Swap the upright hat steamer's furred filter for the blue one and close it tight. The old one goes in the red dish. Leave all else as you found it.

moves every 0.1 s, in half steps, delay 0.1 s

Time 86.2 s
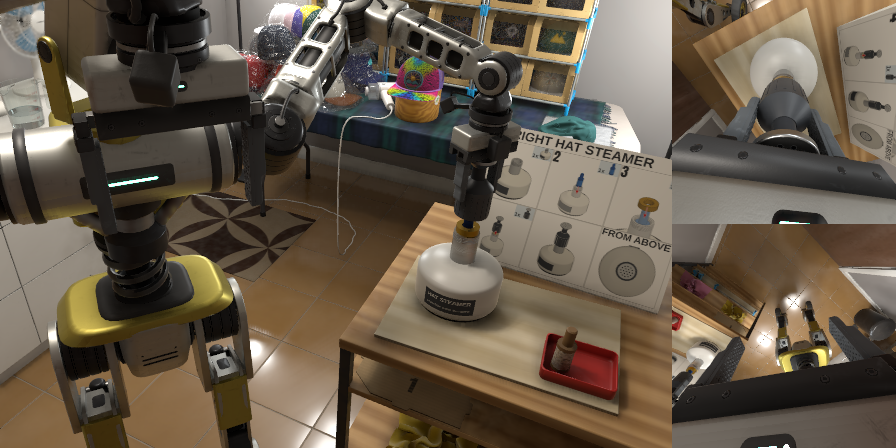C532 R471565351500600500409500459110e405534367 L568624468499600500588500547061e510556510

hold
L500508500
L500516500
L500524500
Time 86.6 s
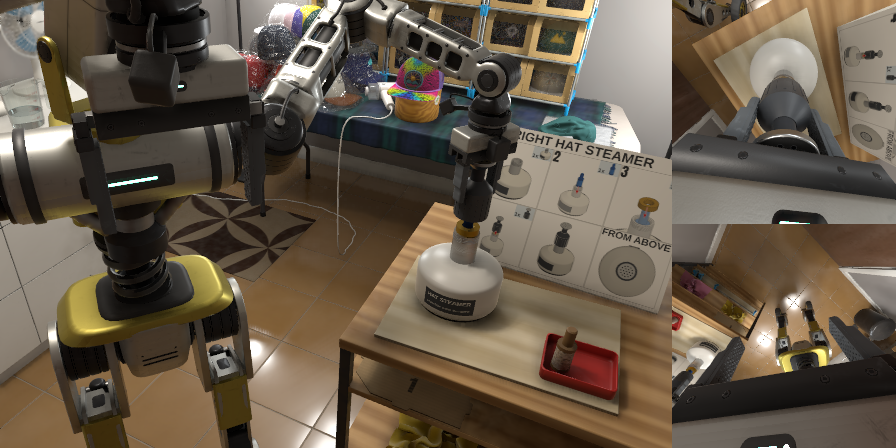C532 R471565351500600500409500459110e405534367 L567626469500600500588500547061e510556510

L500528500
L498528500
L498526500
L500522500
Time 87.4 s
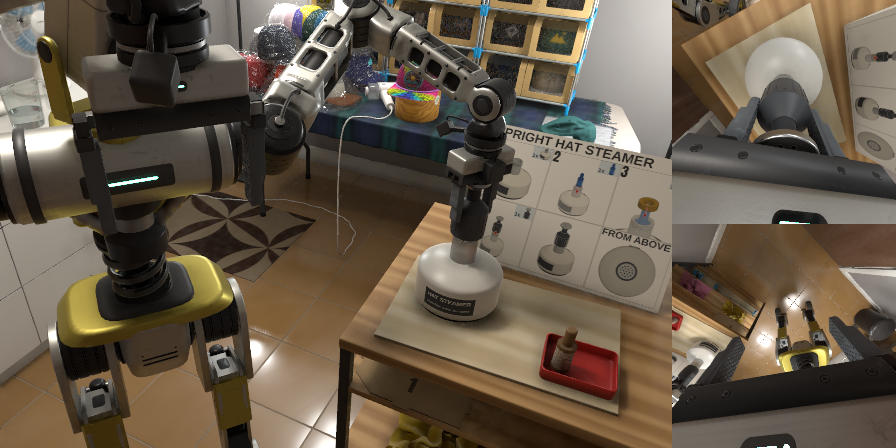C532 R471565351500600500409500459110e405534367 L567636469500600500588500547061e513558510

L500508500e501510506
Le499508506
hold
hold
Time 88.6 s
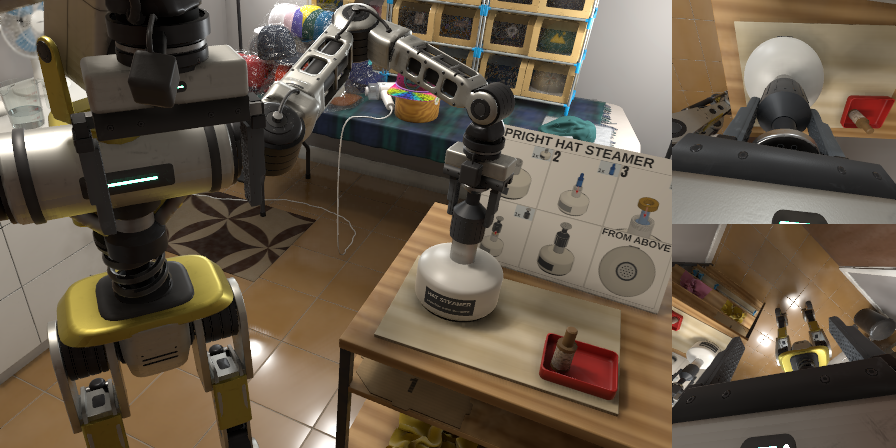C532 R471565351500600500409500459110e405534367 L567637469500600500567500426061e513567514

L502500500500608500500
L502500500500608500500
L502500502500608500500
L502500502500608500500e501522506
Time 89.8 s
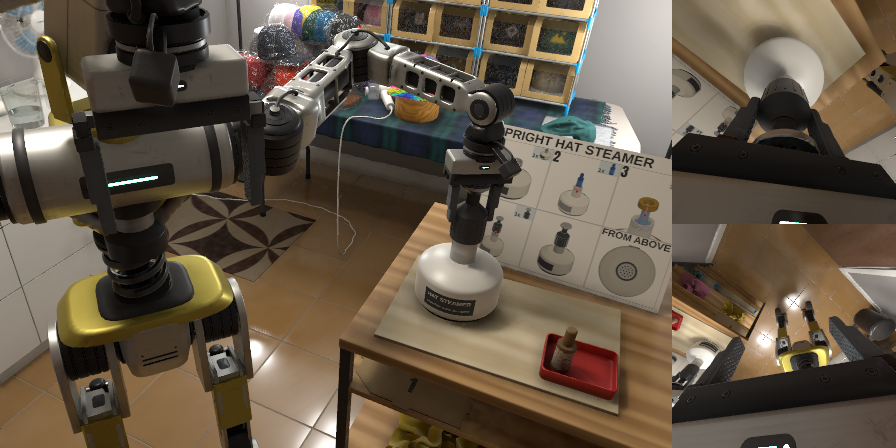C532 R471565351500600500409500459110e405534367 L567637469500600500401500510061e514578517

L500500500500608500500e502516502
L500500500500608500500
L500500500500608500500
L500500500500608500500
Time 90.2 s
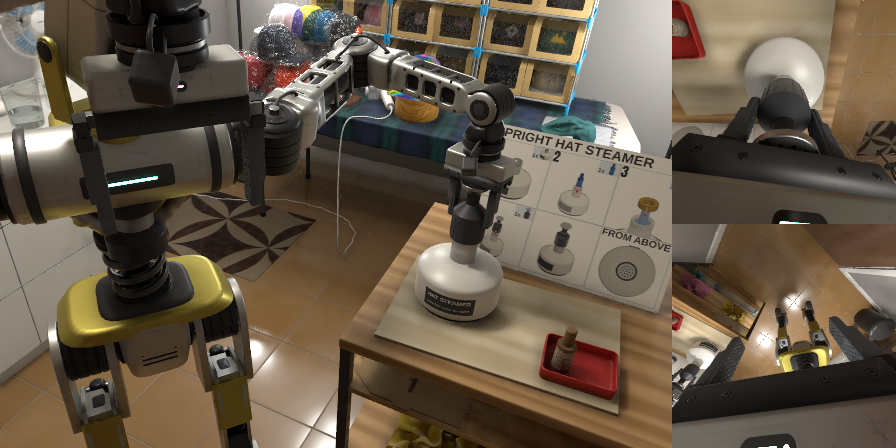C532 R471565351500600500409500459110e405534367 L567637469500600500438500579061e514580517

L500500500500608500500e500512502
L500500500500608500500
L500500500500608500500
L500500500500600500500
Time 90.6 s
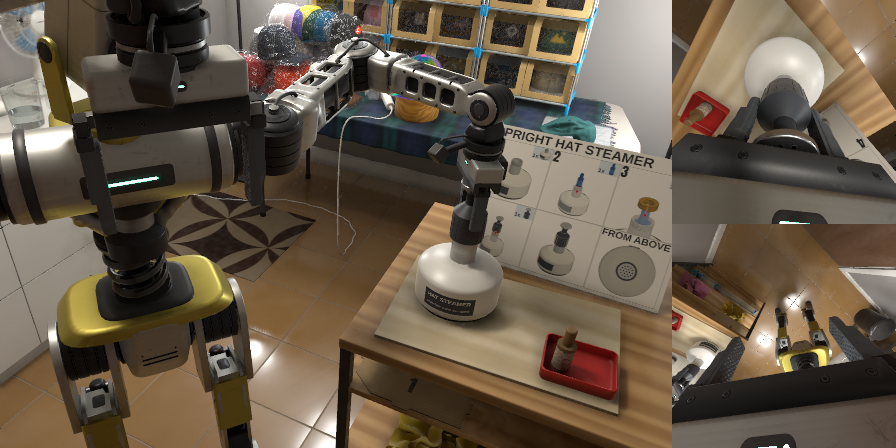C532 R471565351500600500409500459110e405534367 L567637469500600500504500600061e514582517

L500500500500562500500e500510502
L500500500500524500500
hold
hold
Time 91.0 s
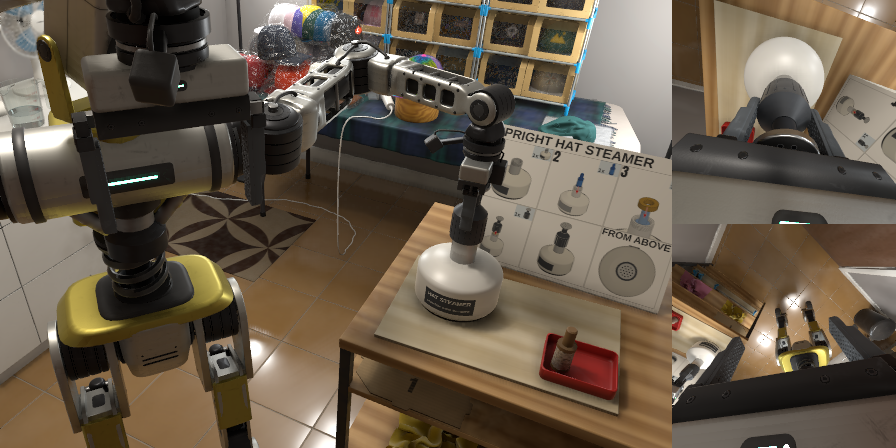C532 R471565351500600500409500459110e405534367 L567637469500600500541500591061e514584517

L500500502500500500512
hold
L500500500
hold
L500500498500492500500
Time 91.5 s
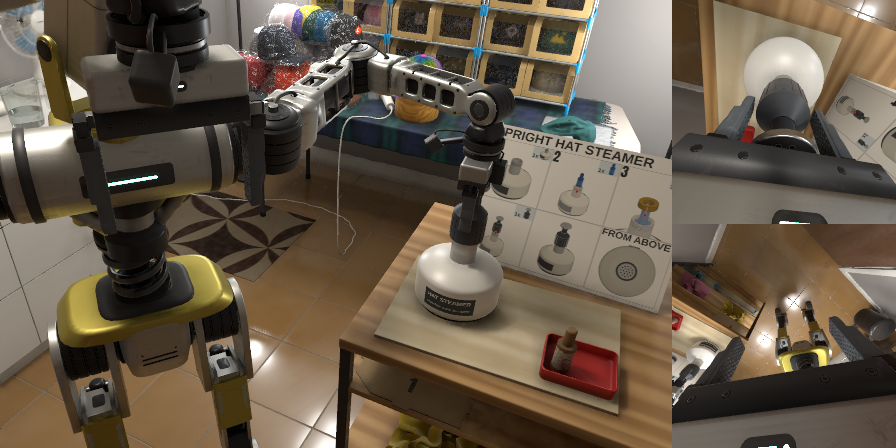C532 R471565351500600500409500459110e405534367 L567637469500600500541500591073e514584517

L500500500500454500500
L500500500500414500500
L500500500500394500500e498494500
L500500500500390500500
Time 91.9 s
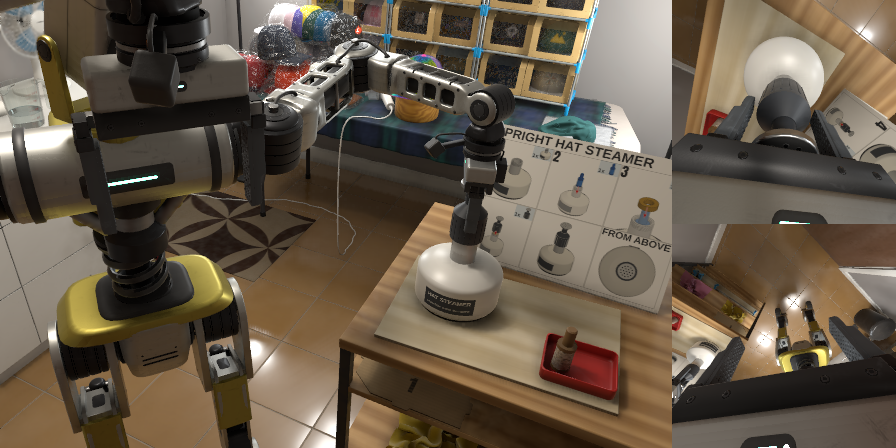C532 R471565351500600500409500459110e405534367 L567637469500600500499500600073e514582517

L500500500500390500500
L500500500500390500500
L500500500500390500500e498492500
L500500500500390500500
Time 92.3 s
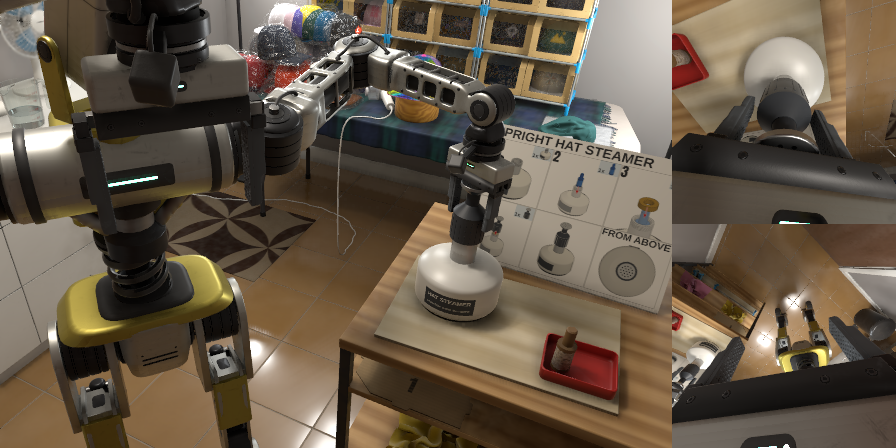C532 R471565351500600500409500459110e405534367 L567637469500600500426500568073e514580517

L500500500500390500500
L500500500500390500500
L500500500500390500500e500492498
L500500500500390500500
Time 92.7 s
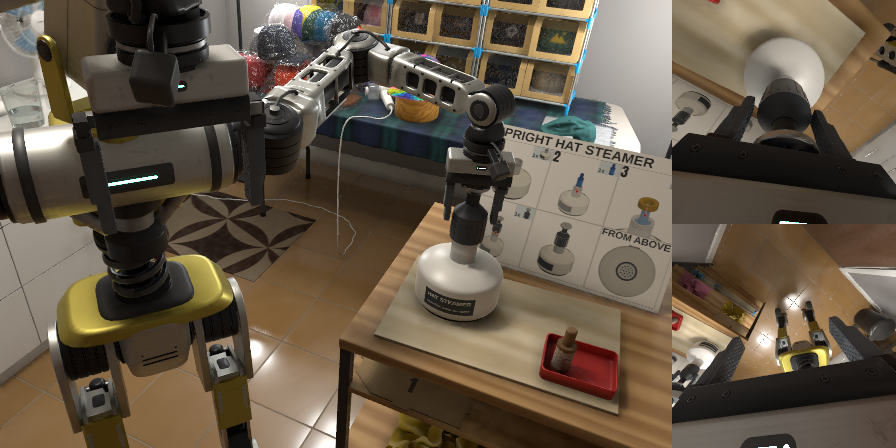C532 R471565351500600500409500459110e405534367 L567637469500600500400500492073e514577516

L500500500500390500500
L500500500500390500500
L500500500498390500500e498490498
L500500500498390500500
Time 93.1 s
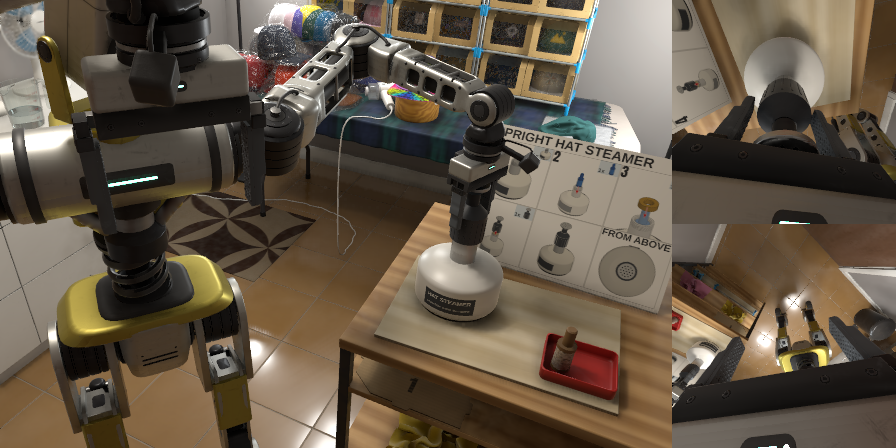C532 R471565351500600500409500459110e405534367 L567637469500600500438500422073e514574516

L500500500500390500500
L500500500500390500500
L500500500500390500500e499486496
L500500500500390500500
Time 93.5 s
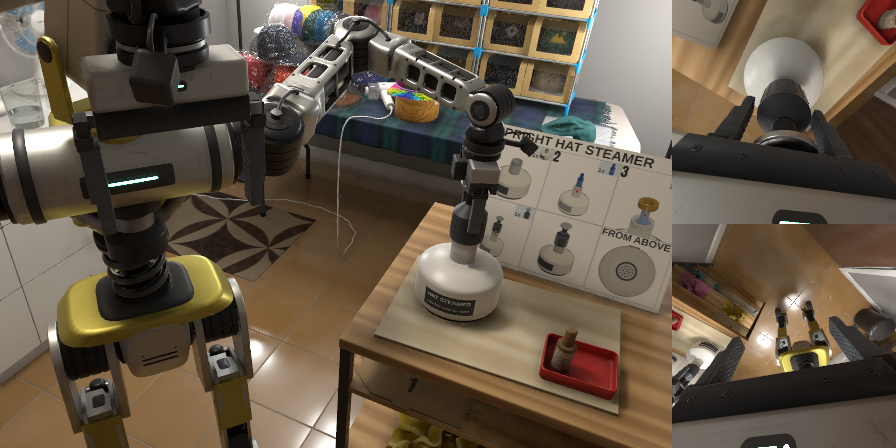C532 R471565351500600500409500459110e405534367 L567637469500600500515500401073e513570515

L500500500500390500500
L500500500500398500500
L500500500500436500500
hold
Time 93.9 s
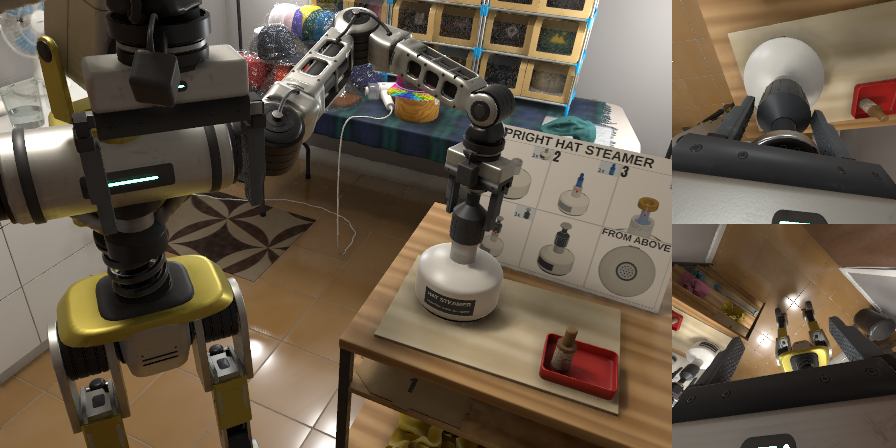C532 R471565351500600500409500459110e405534367 L567637469500600500579500438073e513566513

L500500500500496500500
L500500500500500500460
L500500500500500500460
L500500500500500500460
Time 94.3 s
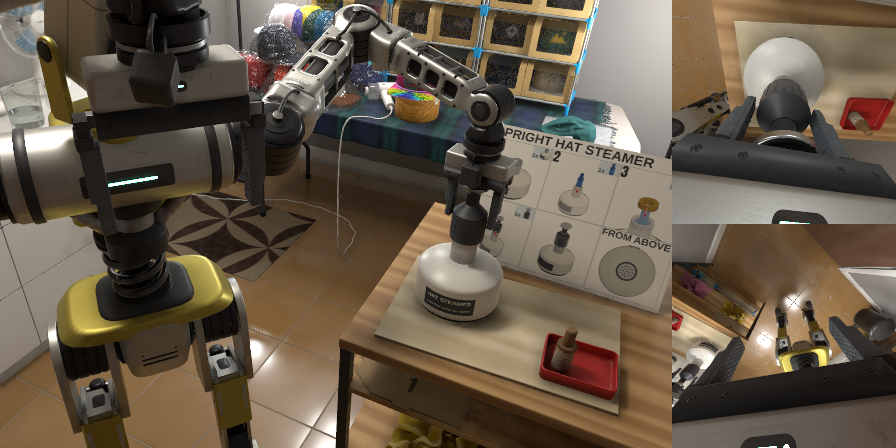C532 R471565351500600500409500459110e405534367 L567637469500600500582500442061e513566513

L500500500500500500490
L500500500500508500490
L500500500500548500490
L500500500500590500500e501522508
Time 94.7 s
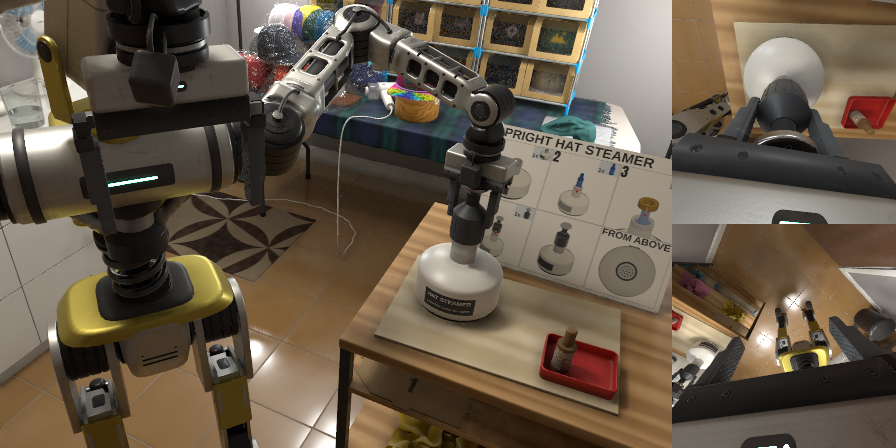C532 R471565351500600500409500459110e405534367 L567637469500600500572500431061e513567514

L500500500500608500500
L500500500500612500500
L500500500500612500500
L500500500500612500500e501522506
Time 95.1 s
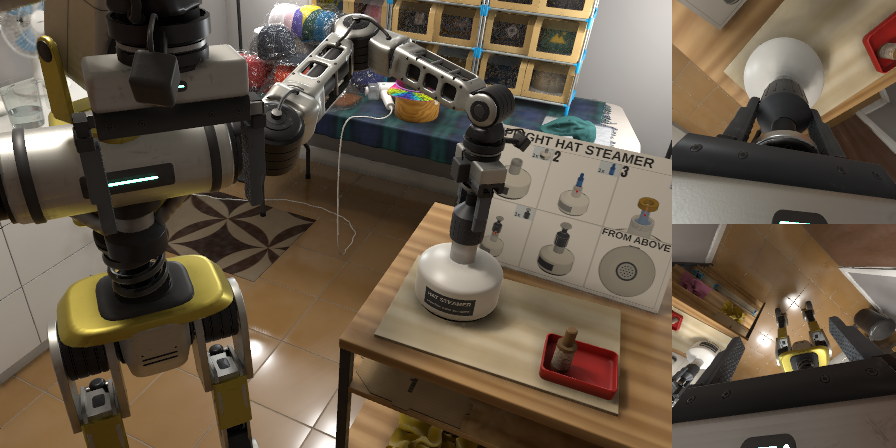C532 R471565351500600500409500459110e405534367 L567637469500600500499500400061e513571515

L500500500500612500500
L500500500500612500500
L500500500500612500500
L500500500500612500500e503520504
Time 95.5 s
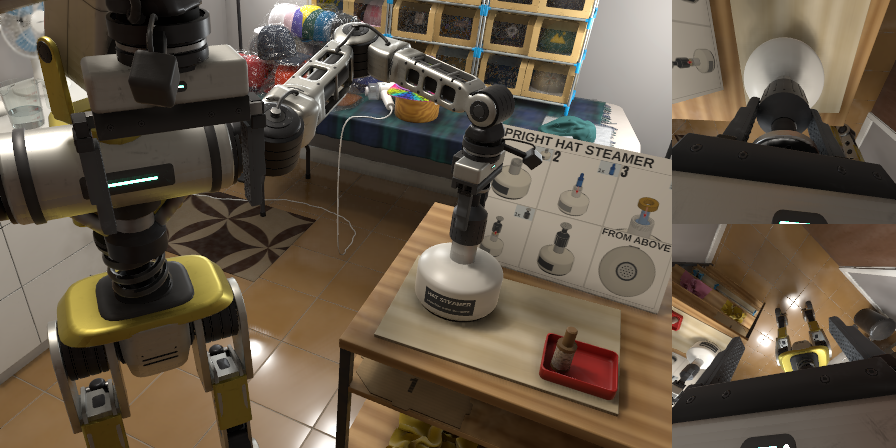C532 R471565351500600500409500459110e405534367 L567638468500600500432500426061e514574516

L500500502500612500500
L500500502500612500500
L500500502500612500500
L500500502500612500500
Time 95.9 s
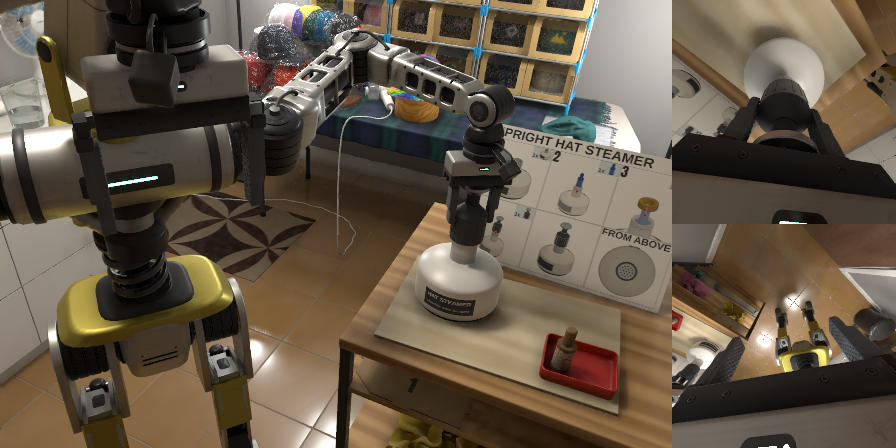C532 R471565351500600500409500459110e405534367 L567638468500600500401500511061e514578517

L500500502500612500500e502516502
L500500502500612500500
L502500502500612500500
L502500502500612500500
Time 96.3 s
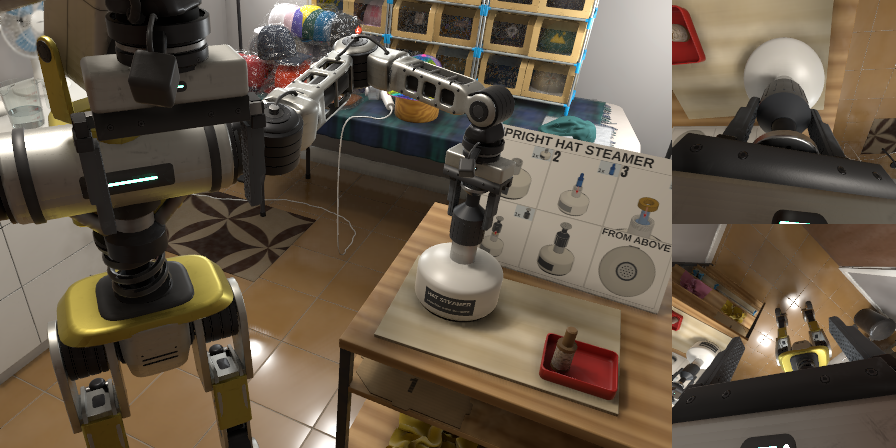C532 R471565351500600500409500459110e405534367 L567638468500600500442500581061e514581517

L502500502500612500500e500512502
L502500502500612500500
L502500502500612500500
L502500500500606498500e500512502
